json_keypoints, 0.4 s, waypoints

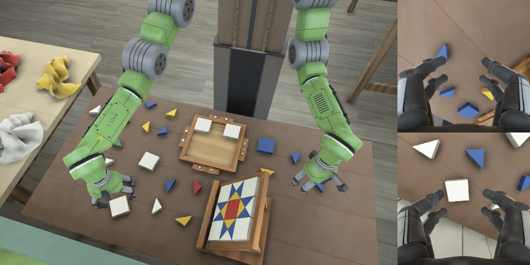R 576 -282 88, -1 0 -100, -56 83 1, 65, tips 18 -40 147, 18 40 146, -18 40 146, -18 -40 146. L 353 300 64, 0 0 -100, 69 -72 0, 60, tips 18 38 146, 18 -38 146, -18 -38 146, -18 38 147. Base. Camera 776 88 914, -51 -19 -84, -29 96 -4
{"right": {"points": [577.5, -282.4, 208.0, 599.4, -317.0, 87.5, 552.0, -246.9, 88.5], "thumb": [18.4, -40.4, 146.8], "index": [18.4, 40.2, 146.4], "middle": [-18.4, 40.2, 146.4], "ring": [-18.4, -40.1, 146.5]}, "left": {"points": [352.6, 300.1, 183.7, 380.2, 271.6, 63.7, 325.0, 328.9, 63.7], "thumb": [18.4, 37.8, 146.4], "index": [18.4, -37.8, 146.2], "middle": [-18.4, -37.9, 146.3], "ring": [-18.4, 38.0, 146.8]}, "base": [0.0, 0.0, 0.000]}

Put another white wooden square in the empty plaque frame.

{"right": {"points": [586.2, -293.8, 178.0, 611.6, -327.7, 58.1, 560.8, -260.5, 58.0], "thumb": [18.4, -40.3, 146.7], "index": [18.4, 40.0, 146.4], "middle": [-18.4, 40.0, 146.4], "ring": [-18.4, -40.0, 146.4]}, "left": {"points": [351.9, 300.0, 184.2, 379.5, 271.5, 64.1, 324.3, 328.8, 64.2], "thumb": [18.4, 37.9, 146.4], "index": [18.4, -38.2, 146.3], "ring": [-18.4, 37.9, 147.0]}, "base": [-0.1, 0.0, 0.000]}
